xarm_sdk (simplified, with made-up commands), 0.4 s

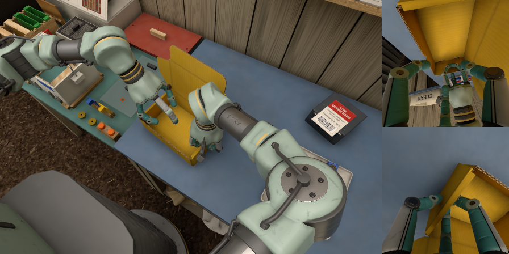R 516 -74 844, 1 3 -100, 11 99 3, 3, tips 0 -14 144, 6 5 142, -5 5 142. L 495 48 938, 6 -48 -87, 96 26 -8, 68, tips 0 42 147, 36 -21 147, -36 -21 146. Base. Camera 265 -237 1524, 35 31 -88, 58 -81 -5
right.set_servo_cartesian([515.7, -73.6, 844.0, 178.2, 0.2, 173.8])
right.set_gripper_position(19)
right.move_thumb(0.0, -14.4, 144.3)
right.move_index(5.5, 4.8, 142.3)
right.move_middle(-5.2, 4.9, 142.0)
left.set_servo_cartesian([495.5, 48.1, 937.6, -174.8, 28.5, 107.7])
left.set_gripper_position(407)
left.move_thumb(0.0, 42.5, 146.7)
left.move_index(36.1, -21.1, 146.8)
left.move_middle(-36.2, -21.0, 146.5)
base.move(0.0, 0.0, 0.0)

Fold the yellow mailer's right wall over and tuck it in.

right.set_servo_cartesian([516.1, -73.0, 838.6, 178.1, 0.1, 173.9])
right.set_gripper_position(52)
right.move_thumb(0.0, 4.3, 134.1)
right.move_index(-14.5, -8.2, 126.3)
right.move_middle(13.8, -8.2, 126.0)
left.set_servo_cartesian([453.1, 37.7, 917.3, -211.8, 18.2, 43.5])
left.set_gripper_position(410)
left.move_thumb(0.0, 42.2, 146.6)
left.move_index(36.2, -21.3, 146.7)
left.move_middle(-36.5, -20.6, 146.5)
base.move(0.0, -0.1, 0.0)
